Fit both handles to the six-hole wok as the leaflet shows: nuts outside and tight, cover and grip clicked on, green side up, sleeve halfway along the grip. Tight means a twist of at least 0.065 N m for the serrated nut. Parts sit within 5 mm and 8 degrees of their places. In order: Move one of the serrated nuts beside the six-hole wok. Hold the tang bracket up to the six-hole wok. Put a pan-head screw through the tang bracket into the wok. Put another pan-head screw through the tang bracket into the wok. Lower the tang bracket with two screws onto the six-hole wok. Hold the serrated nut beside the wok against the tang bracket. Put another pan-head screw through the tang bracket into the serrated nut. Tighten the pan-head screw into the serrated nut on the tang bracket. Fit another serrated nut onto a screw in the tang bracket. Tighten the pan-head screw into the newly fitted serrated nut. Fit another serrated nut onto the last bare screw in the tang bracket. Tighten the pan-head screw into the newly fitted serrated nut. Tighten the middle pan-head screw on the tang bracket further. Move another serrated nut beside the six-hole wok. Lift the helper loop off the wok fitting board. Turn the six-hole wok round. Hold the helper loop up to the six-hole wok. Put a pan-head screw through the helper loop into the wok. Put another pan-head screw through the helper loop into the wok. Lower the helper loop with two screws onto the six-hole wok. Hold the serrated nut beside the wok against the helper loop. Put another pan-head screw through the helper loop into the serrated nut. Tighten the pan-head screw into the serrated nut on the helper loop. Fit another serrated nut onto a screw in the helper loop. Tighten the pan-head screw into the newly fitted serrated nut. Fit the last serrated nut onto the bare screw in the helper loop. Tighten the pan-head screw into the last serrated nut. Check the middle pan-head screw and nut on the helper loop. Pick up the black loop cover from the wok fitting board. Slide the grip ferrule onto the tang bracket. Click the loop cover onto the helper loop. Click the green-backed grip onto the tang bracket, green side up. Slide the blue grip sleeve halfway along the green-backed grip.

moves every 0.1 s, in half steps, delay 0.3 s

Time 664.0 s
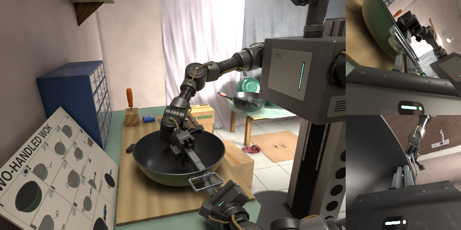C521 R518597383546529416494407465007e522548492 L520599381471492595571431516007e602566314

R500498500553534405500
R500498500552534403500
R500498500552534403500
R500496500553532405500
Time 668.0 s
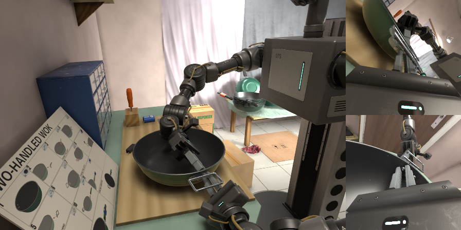C521 R517597383546529416453428450012e521549494 L520599381471491595571431516007e601566314

R504504494
hold
hold
hold
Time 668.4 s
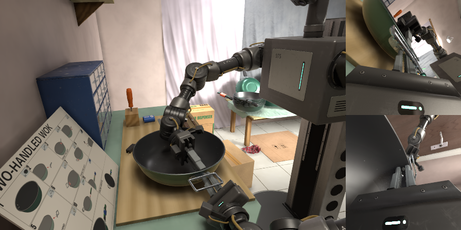C521 R518597383546528416505405470012e522548491 L520599381471491595571431516007e601566314

R500500500500500500488
hold
hold
hold
R500500500510508480500
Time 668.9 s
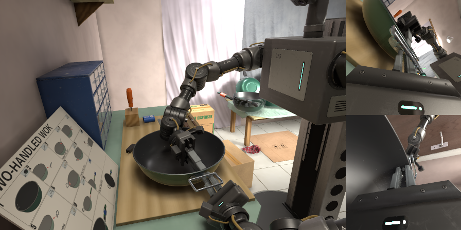C521 R518597383546529416505405470012e522548491 L520599381471491595571431516007e601566314

R500500500531520444500
R500500500547528416500
R500500500553532405500
R500500500554532402500
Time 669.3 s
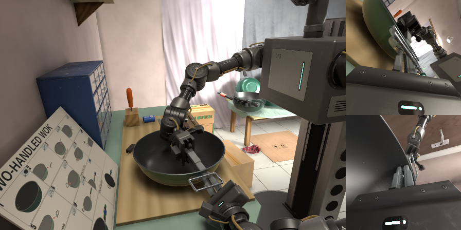C521 R518597383546528416495406466007e522548491 L520599381471491595571431516007e601566314

R500498500554532402500
R500498500555532404500
R500498500554534407500
R500500500554534407500
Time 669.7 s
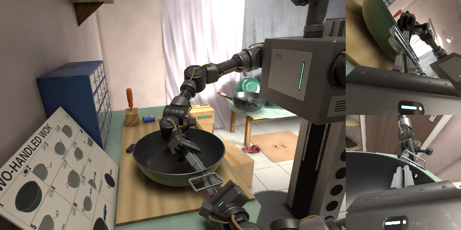C521 R518597383546528416434448446008e522551494 L520599381471491595571431516007e601566314

R500500500553534405500
R500500500554532402500
R500500500554532402500 L498500501
R500500500555532404500
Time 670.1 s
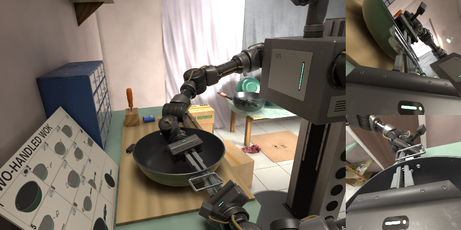C521 R518597383546529416411521459007e522554495 L520599381471491595571431515007e601566314

R500500500554532407500
R500500500553532405500
R500500500555532404500
R500500500543526425500
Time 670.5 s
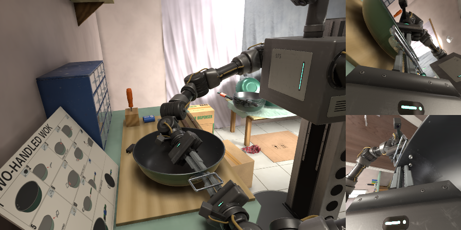C521 R518597383546528416444582497008e523558495 L520599381471491595571431515007e601566314

R500500500522514461500
hold
hold
L498500501493496510500
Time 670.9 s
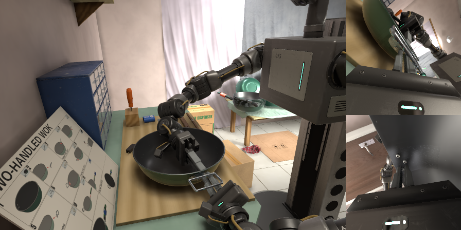C521 R518597383546528416500595532007e525561493 L520599381471492595571431515007e601566314

L498500501487494519500
L498502501485492525500
L498502501486492526500
L498502501486492526500
